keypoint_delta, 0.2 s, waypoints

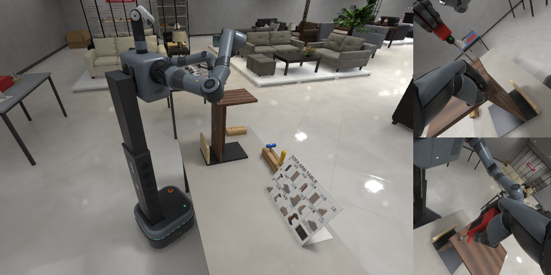R 84 385 1265, 0 100 1, -63 -1 78, 35, tips 17 24 123, 26 75 124, 6 76 124, -15 70 121. L 33 559 1451, 1 99 -12, -20 12 97, 11, tips 17 -33 124, 25 -60 125, 6 -60 125, -14 -60 120. Base. Camera 1799, -1 56 83, 100 1 0

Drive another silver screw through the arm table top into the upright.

R499503500492500512510500488t507544480i498471491m500483495r500500500 L500505499500501504502500496t500500500i500499500m500500500r500500500 B500500500
